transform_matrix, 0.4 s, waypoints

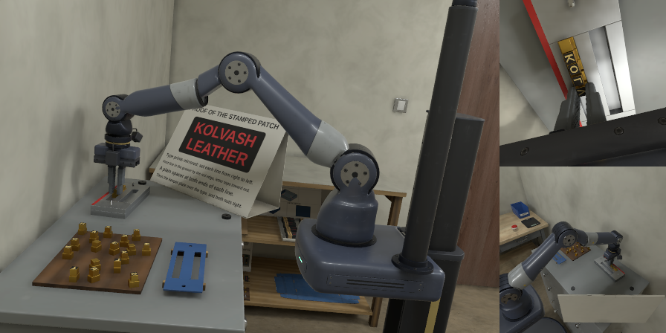R 680 -122 992, 1 0 -100, -100 9 -1, 11. Base. Camera 377 1059 1379, -5 -97 -23, -99 2 11
matrix: -0.094 -0.996 0.006 0.680 -0.996 0.094 0.001 -0.122 -0.001 -0.006 -1.000 0.992; gripper: 0.011
base: 0.000 0.000 0.000

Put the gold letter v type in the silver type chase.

matrix: -0.094 -0.996 0.007 0.680 -0.996 0.094 0.000 -0.126 -0.001 -0.007 -1.000 0.990; gripper: 0.007
